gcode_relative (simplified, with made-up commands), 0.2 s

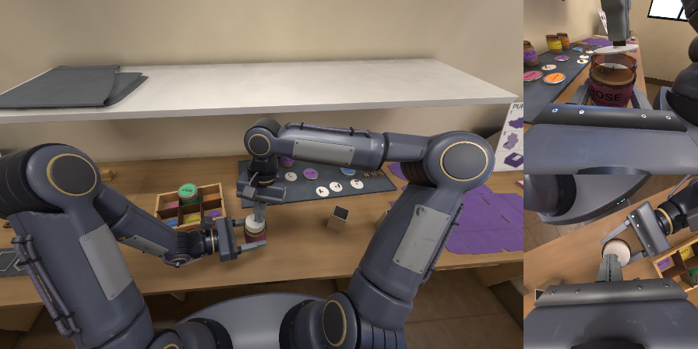R 317 -40 189, -23 8 -97, 34 94 0, 0. L 318 -36 103, 15 -98 -14, -99 -15 0, 66. Base. Head -8 46. Camera 52 -11 635, 68 -9 -73, -13 -99 0

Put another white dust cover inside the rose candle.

T1 G91 G1 X-1.0 Y0.1 Z-7.6 A0.5 B0.0 C0.0 S0.0
T2 G91 G1 X0.0 Y0.0 Z0.0 A0.0 B0.0 C0.0 S56.2
